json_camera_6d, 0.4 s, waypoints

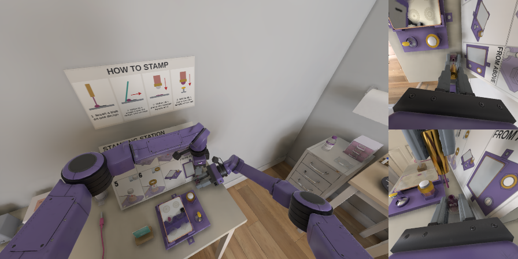R 17 267 727, -89 46 3, -28 -60 75, 27. L 16 183 659, 1 78 62, -17 -61 77, 17. Base. Camera 1465, 0 -78 -62
{"right": {"position": [0.017, 0.267, 0.727], "rotation": [-0.359, -0.660, -0.659, -0.283, -0.596, 0.751], "gripper": 0.027}, "left": {"position": [0.016, 0.183, 0.659], "rotation": [-0.985, 0.119, -0.126, -0.173, -0.612, 0.772], "gripper": 0.017}, "base": [0.000, 0.000, 0.000]}

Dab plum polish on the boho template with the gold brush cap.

{"right": {"position": [0.017, 0.267, 0.727], "rotation": [-0.359, -0.660, -0.660, -0.283, -0.596, 0.751], "gripper": 0.019}, "left": {"position": [0.018, 0.194, 0.668], "rotation": [-0.985, 0.112, -0.132, -0.173, -0.613, 0.771], "gripper": 0.010}, "base": [0.000, 0.000, 0.000]}
